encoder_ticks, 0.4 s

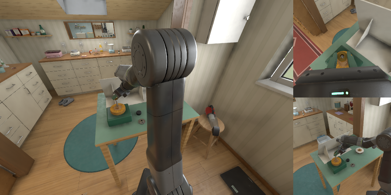R joints -45 20 86 39 44 120, 412 418 205, 8 69 -72, 99 -11 0, 31. Torso joints 394. Base. Camera -86 30 613, 78 26 -57, 32 -95 0
1536,2279,3028,2493,2543,3410,31,394,0,0,2048

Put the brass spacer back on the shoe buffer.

1542,2317,3060,2549,2494,3333,0,394,0,0,2048
